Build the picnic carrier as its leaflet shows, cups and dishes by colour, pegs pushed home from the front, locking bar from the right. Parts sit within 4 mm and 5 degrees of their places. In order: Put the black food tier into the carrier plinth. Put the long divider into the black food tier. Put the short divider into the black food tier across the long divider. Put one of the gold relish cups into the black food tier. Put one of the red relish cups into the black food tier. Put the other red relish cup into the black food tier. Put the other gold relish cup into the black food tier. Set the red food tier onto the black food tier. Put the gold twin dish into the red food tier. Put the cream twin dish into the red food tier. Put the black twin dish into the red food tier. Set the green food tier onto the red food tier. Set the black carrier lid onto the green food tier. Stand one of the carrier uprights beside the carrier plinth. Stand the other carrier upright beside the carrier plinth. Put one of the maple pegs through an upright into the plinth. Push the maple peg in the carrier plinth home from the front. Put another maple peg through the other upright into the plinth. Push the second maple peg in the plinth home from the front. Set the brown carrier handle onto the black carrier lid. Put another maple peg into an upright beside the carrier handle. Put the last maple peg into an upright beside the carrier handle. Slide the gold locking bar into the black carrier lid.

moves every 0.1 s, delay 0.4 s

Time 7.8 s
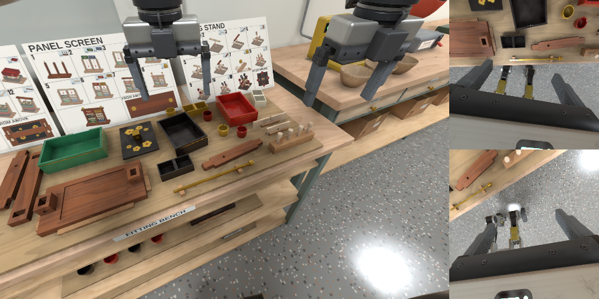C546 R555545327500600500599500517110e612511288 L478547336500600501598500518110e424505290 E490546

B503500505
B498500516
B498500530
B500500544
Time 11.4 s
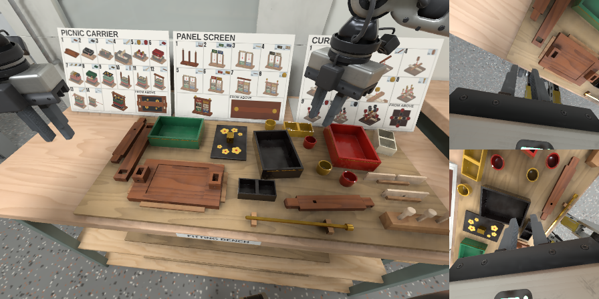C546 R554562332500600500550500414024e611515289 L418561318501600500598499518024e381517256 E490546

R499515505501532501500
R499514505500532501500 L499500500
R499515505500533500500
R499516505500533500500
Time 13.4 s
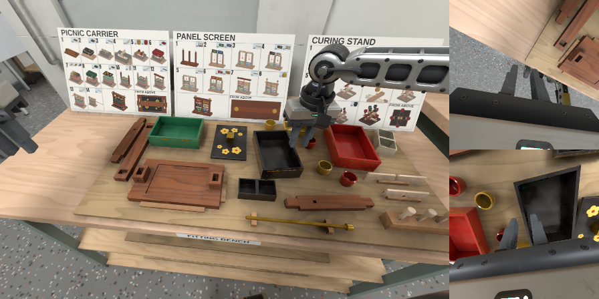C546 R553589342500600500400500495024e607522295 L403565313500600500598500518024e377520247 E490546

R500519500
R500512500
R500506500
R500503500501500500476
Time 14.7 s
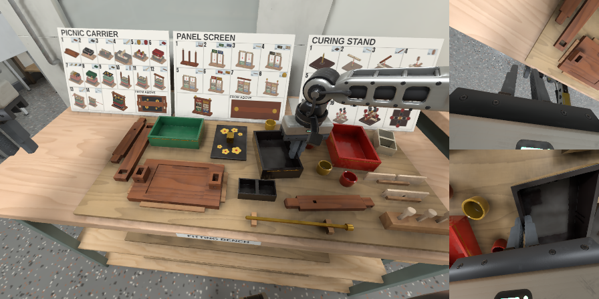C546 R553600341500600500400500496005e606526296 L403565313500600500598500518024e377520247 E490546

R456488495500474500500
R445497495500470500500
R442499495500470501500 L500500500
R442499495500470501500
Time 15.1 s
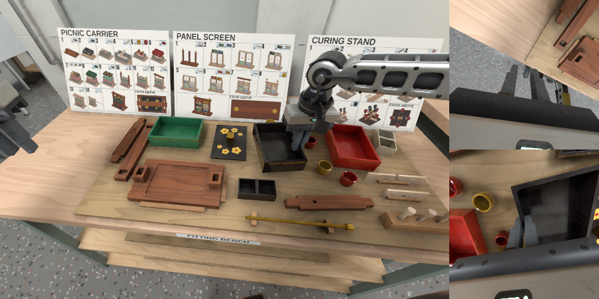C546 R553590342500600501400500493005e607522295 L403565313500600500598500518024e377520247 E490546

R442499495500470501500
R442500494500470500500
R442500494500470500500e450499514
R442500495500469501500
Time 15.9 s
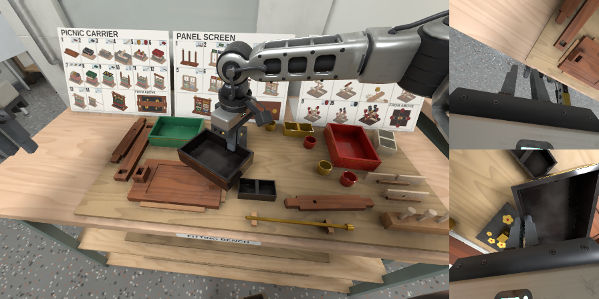C546 R505587337501600500443501418005e571520313 L403564313500600500598500518024e377520247 E490546

R482500498500491500500
R492499500500496501500
R498499500
hold
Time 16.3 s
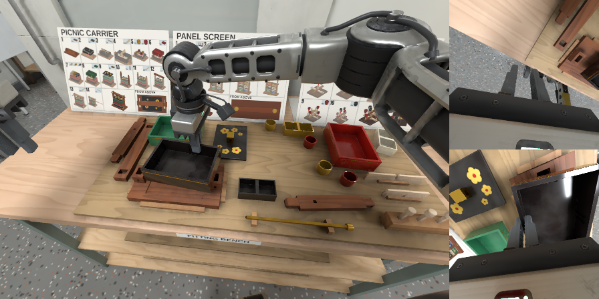C546 R481587335500600501484501401005e548522315 L403564313500600500598500518024e377520247 E490546

hold
R500506500
R500513500499500500500
R500518500
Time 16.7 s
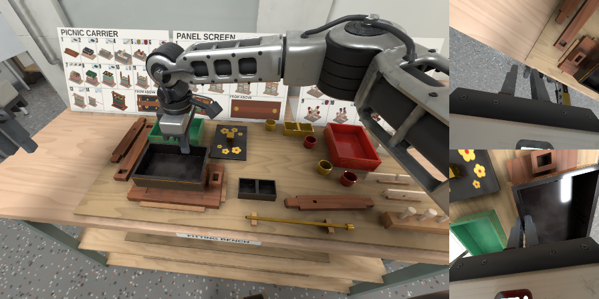C546 R477587335500600501490501401005e546522315 L403564313500600500598500517024e377520247 E490546

R500519500
R500515500
R500509500
R500504500
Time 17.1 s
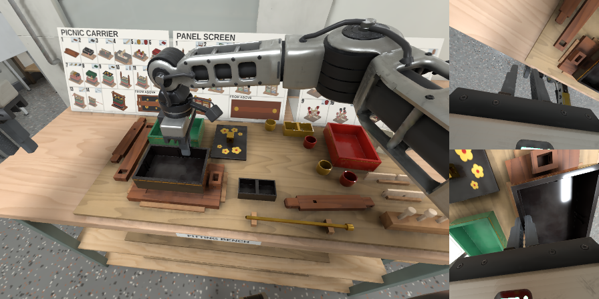C546 R477590335500600500489500401005e546524315 L403564313500600500598500518024e377520247 E490546

R500502500
R500501500
hold
hold
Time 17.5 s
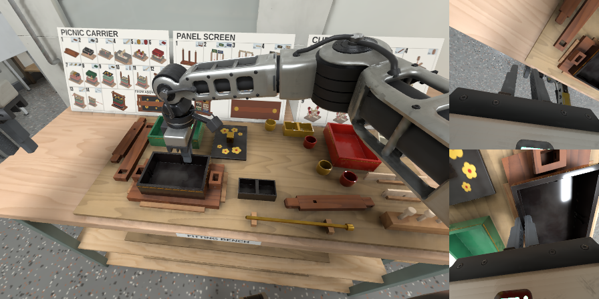C546 R477596335500600500489500401005e545528315 L403564313500600500598500518024e377520247 E490546

R500501500500500500519
hold
hold
hold
R500496500
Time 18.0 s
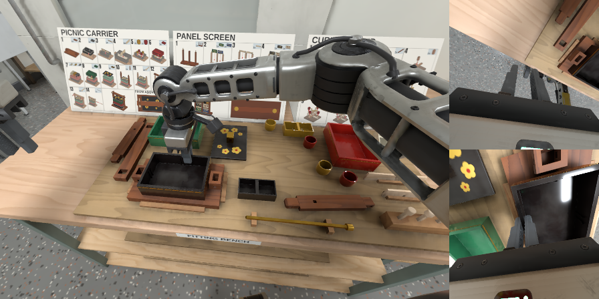C546 R477597335500600500489500401005e545528315 L403564313500600500598500518024e377520247 E490546

R500490500
R506482500
R515475499
R530478498
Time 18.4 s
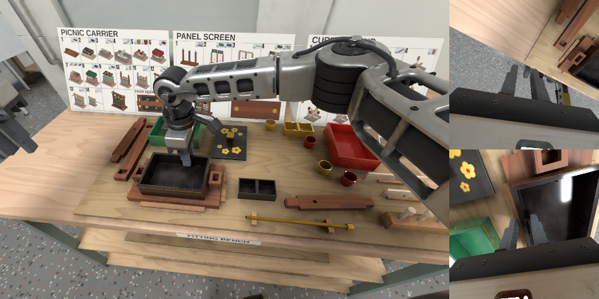C546 R477597335500600500489500401024e545528315 L403564313500600500598500518024e377520247 E490546

R547490497
R558500496
R562503495e557496492
R562503495e558496486
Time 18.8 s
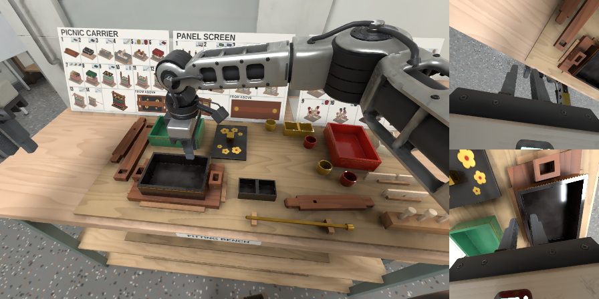C546 R484588335500600500489500401024e553522315 L403564313500600500598500518024e377520247 E490546

R561502495e554497482
R561502495
R562502495
R562503495
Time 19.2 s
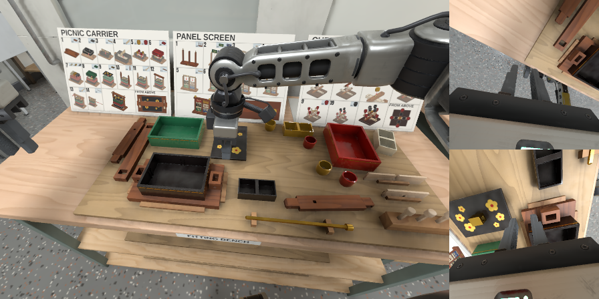C546 R507588333499600500489500401024e573521313 L403565313500600500598500518024e377520247 E490546

R561503496
R560502496
R561502495
R561502495
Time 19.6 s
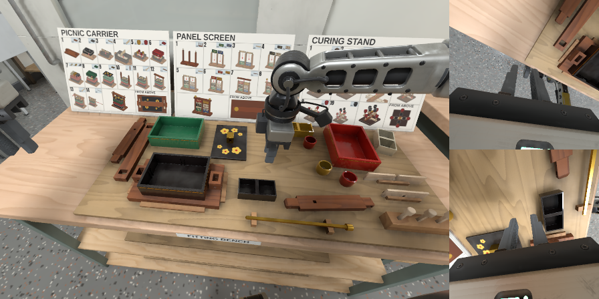C546 R534589330499600500489500401024e597521303 L403565313500600500598500518024e377520247 E490546

R561502495
R561502496
R561503496
R561503496
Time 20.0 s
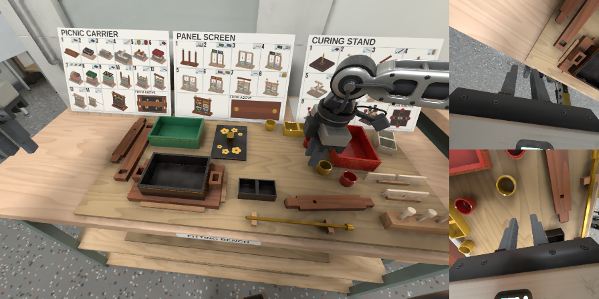C546 R561590328499600500490500401024e615524286 L403565313500600500598500518024e377520247 E490546

R561502495
R557501495500500499500
R551502496
R541502498
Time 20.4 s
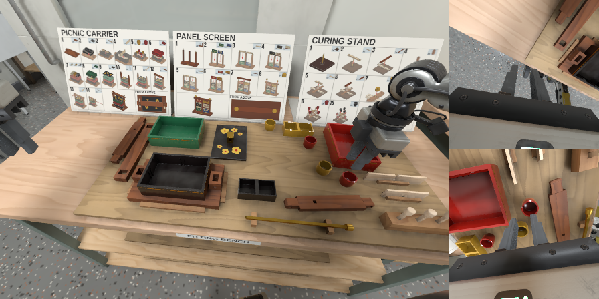C546 R588591326499600500489500401024e626527267 L403565313500600500598500518024e377520247 E490546

R527501499
R514500499
hold
R501500500
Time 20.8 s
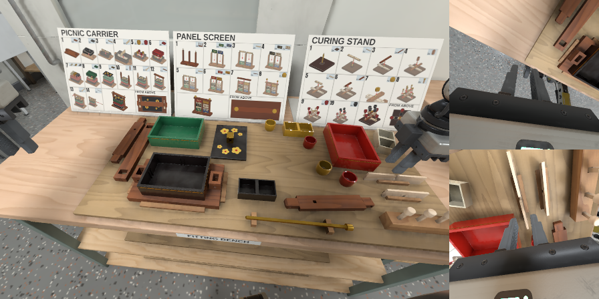C546 R614592324500600500489500401024e629529254 L403565313500600500598500518024e377520247 E490546

hold
hold
R500506500500500500497
R500512499
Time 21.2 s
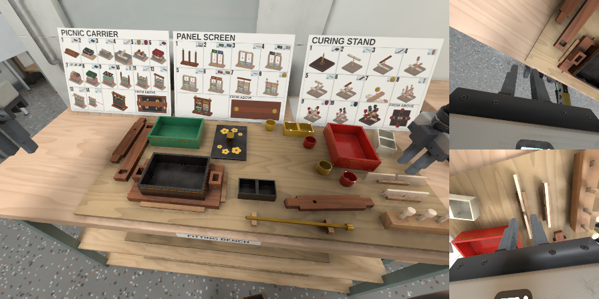C546 R618592323500600500489500401024e630529253 L403565313500600500598500518024e377520247 E490546

R500519499
R500523500
R500519500
R499512500
R500506500
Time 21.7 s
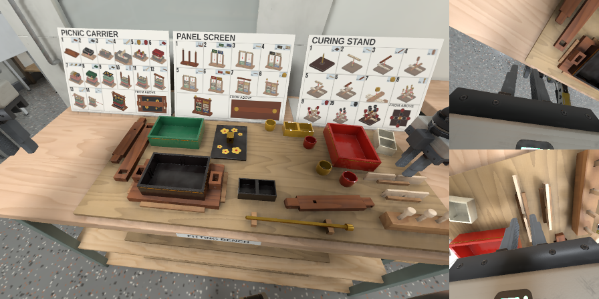C546 R618595323500600500489500401021e630529253 L403565313500600500598500518024e377520247 E490546

R500503500500500500479
hold
hold
R500500500
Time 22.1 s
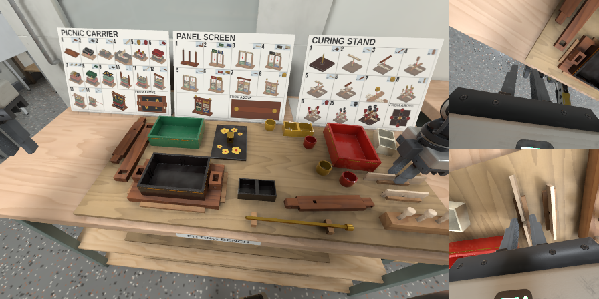C546 R618603323500600500489500401021e629529255 L403565313500600500598500518024e377520247 E490546

R500499500
R500494500
R499486500
R494475500
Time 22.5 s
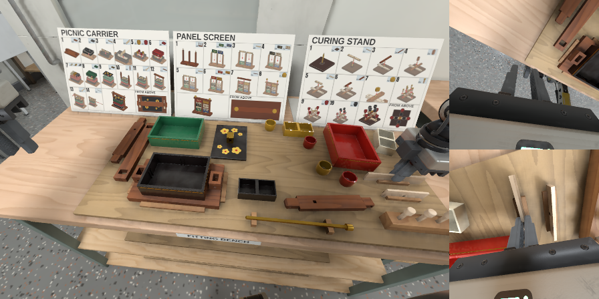C546 R618603323500600500489500401004e629529255 L403565313500600500598500518024e377520247 E490546

R485467500
R467474500
R451485499
R443491499
